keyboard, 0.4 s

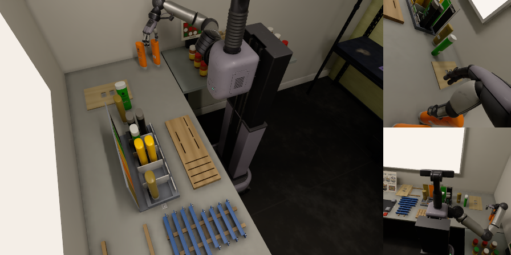R -210 760 1159, 0 100 -1, -60 -1 -80, 59, tips 13 4 105, 20 75 106, 5 75 106, -8 34 55. Base. Camera 955, 1 80 60, 100 -1 0

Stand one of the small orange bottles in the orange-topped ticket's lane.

> d1 f4 w40 e4 x1
